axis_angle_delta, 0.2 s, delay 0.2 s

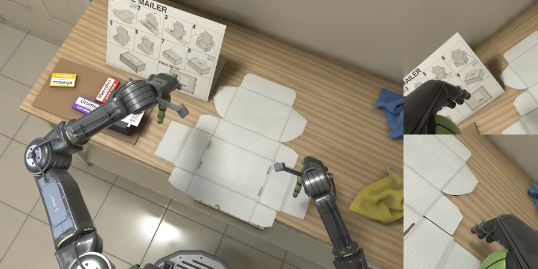R 532 -184 874, -16 -1 -99, 99 -4 -16, 96, tips 15 -12 123, 21 106 124, 4 106 125, -13 107 122, -28 104 102. L 528 257 1093, -3 0 -100, -100 1 3, 96, tips 15 12 123, 21 -106 124, 4 -106 125, -13 -107 122, -28 -104 102. Base. Camera 117 -10 2058, 34 14 -93, 37 -93 0

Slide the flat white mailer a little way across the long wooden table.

right position: 0.0 0.0 0.0; rotation: -0.51 -0.13 0.85 0.2; thumb: 0.0 0.0 0.0; index: 0.0 0.0 0.0; ring: 0.0 0.0 0.0; little: 0.0 0.0 0.0
left position: 0.9 -1.1 -9.3; rotation: 0.02 0.96 -0.28 3.3
base: 0.0 0.0 0.0
